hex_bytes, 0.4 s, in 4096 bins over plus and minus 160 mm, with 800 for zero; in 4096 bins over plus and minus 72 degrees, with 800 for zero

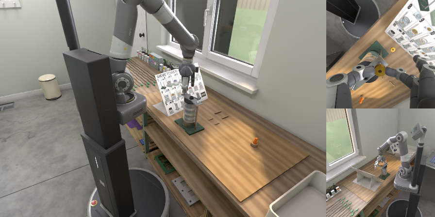R 139 535 1068, 0 100 0, 26 0 97, 23, tips 0 -26 158, 30 94 177, 0 21 160, -30 95 176. Base. Camera 780, 0 53 85, 100 0 0

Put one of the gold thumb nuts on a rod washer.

8067FE831800800800F2F800800800800800800800800800800800800800800800
